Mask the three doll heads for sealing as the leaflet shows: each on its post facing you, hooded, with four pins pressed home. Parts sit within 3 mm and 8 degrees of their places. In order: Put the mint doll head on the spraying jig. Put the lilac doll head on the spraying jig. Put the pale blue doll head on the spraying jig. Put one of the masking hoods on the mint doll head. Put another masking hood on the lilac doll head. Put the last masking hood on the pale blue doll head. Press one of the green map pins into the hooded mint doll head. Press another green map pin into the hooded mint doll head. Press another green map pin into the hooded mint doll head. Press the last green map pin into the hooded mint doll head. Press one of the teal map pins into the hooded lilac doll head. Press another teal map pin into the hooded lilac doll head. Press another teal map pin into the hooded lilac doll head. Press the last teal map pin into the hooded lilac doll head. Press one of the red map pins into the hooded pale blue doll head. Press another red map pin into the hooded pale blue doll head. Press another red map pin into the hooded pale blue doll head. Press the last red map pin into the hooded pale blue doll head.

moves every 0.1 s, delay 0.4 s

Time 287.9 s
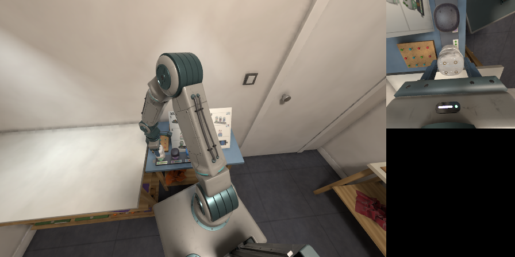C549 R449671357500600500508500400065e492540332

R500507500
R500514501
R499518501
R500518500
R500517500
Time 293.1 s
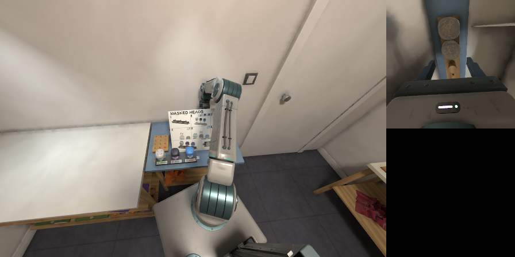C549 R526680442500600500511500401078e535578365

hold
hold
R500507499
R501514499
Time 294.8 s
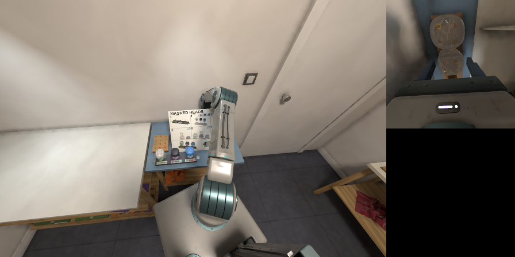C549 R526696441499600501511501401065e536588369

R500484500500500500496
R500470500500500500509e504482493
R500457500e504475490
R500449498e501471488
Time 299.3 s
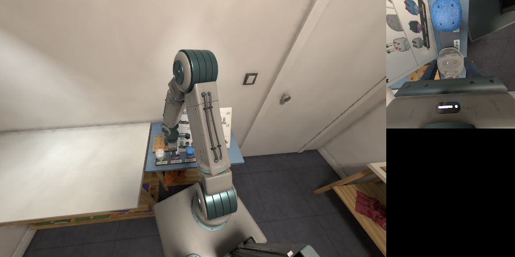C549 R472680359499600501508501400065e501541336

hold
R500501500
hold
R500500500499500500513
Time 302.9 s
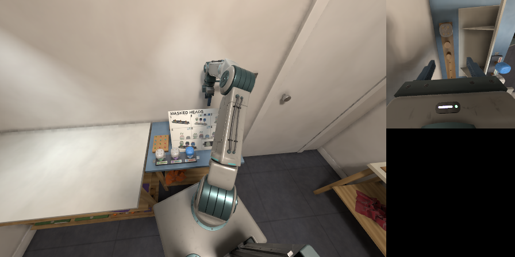C549 R531647439499600500510500401078e539562356

R515548503
R510545502
R505535501
R502524500
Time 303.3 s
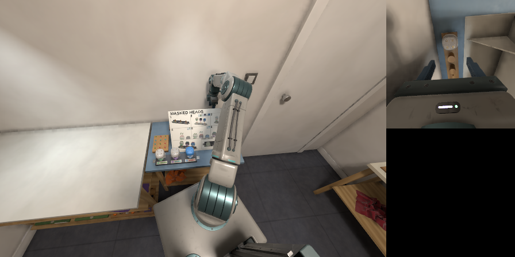C549 R541671443500600500510500401078e543575362

R500512500
hold
hold
hold
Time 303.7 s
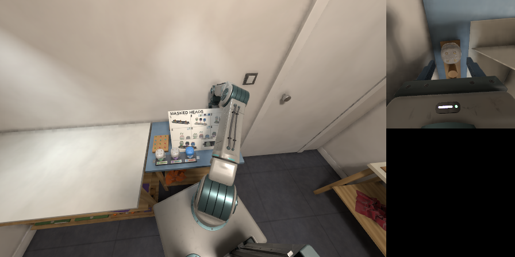C549 R543684443500600500511500401078e545584365

R501506499
R501513499
R500519499
R500519500
R500517499
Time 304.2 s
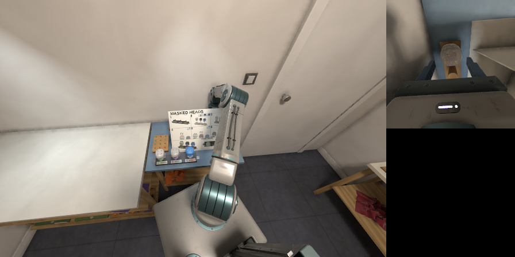C549 R543685444500600501511501401078e545585366

R500513500
hold
R500502500
hold
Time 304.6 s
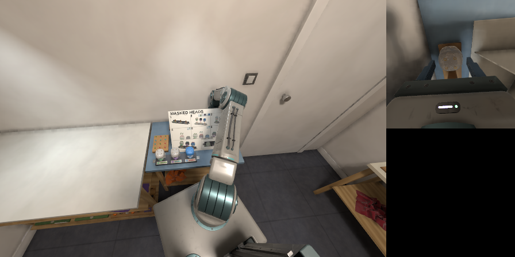C549 R543693443500600500511500401078e545590367

R500500500500499500486
R500500500
hold
R500500500500500500497
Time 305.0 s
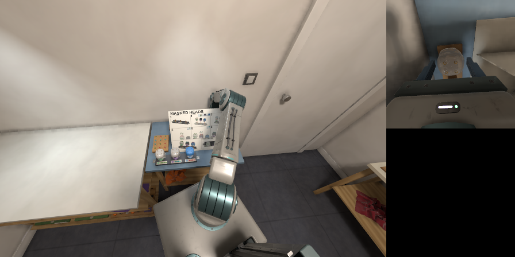C549 R543696443500600500511501401078e545591368

R500494500
R500485500500500500496
R500471499500500500509
R499458498
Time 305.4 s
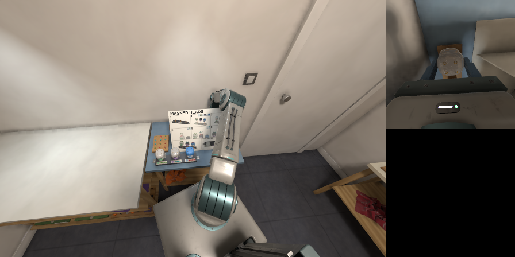C549 R543696443500600500511500401065e545592368

R497448497
R495445494
R493445492
R491446489e499467483
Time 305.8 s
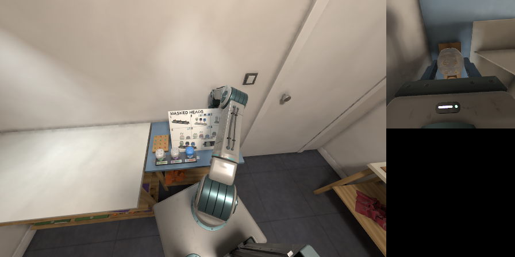C549 R543684443500600501511501401065e545584365

R489448486499501500500
R488449483
R485451480
R483453477
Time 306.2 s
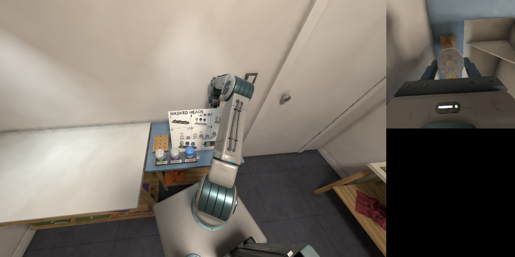C549 R540660440500600501511501401065e544568358

R481456473
R480460468
R480470461
R481484455
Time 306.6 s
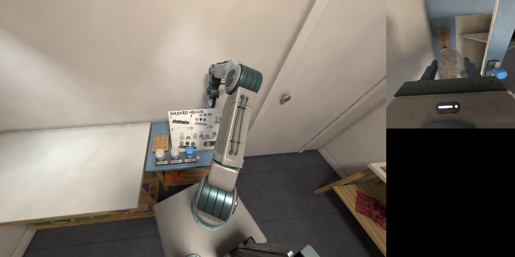C549 R533639431500600500510500401065e541553348

R481499452
R482513452500501500500
R482522453
R481526455
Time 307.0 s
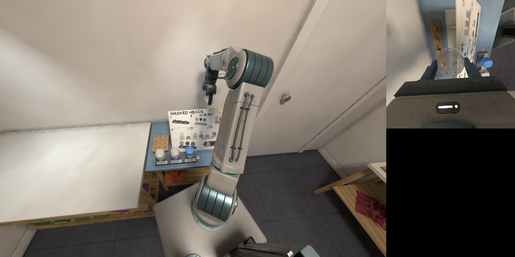C549 R525626415500600500510500401065e537539333

R480528457499500500500
R479529458
R478530459
R478531460
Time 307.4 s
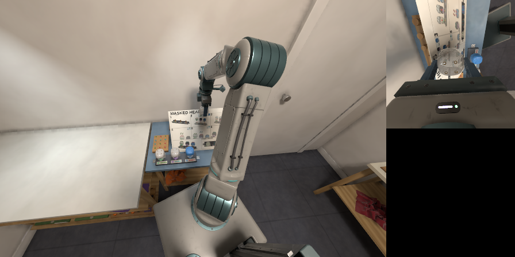C549 R516634395500600501509501400065e532530320

R478532462500501500500
R478534464
R480536468
R484538474
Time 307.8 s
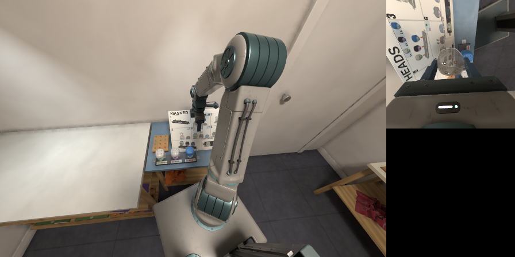C549 R507647377500600500509500400065e527528317

R489534482
R494526491
R498515497
R500506499
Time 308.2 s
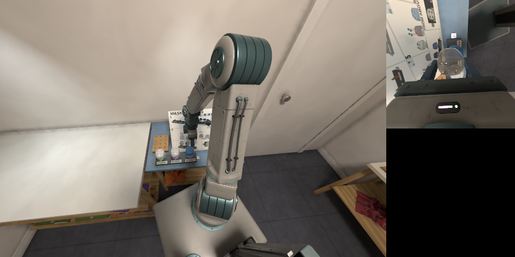C549 R497665362500600500508500400065e522530322

R500501500
hold
hold
R500507500
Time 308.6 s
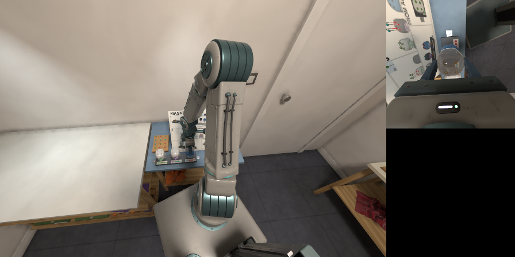C549 R496671361500600500508500400065e519533328

R499514501
R499518501
R500518500
R500517500
R500515500
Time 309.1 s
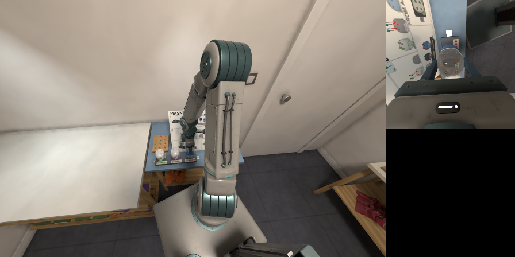C549 R496674361500600500508500400065e518535331

R500512500
R500509500
R500505500
hold
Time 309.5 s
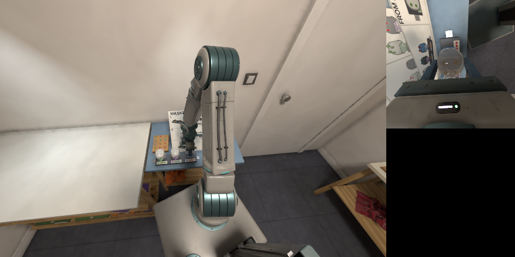C549 R496680361500600500509500400065e514540337

hold
R500500500500500500513
hold
hold
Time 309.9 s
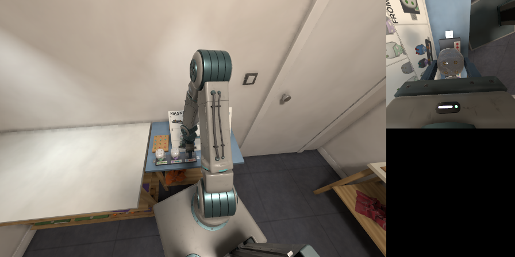C549 R496684361500600500508500400065e512541339

hold
R500495500
R500485500
R495477501500504500500
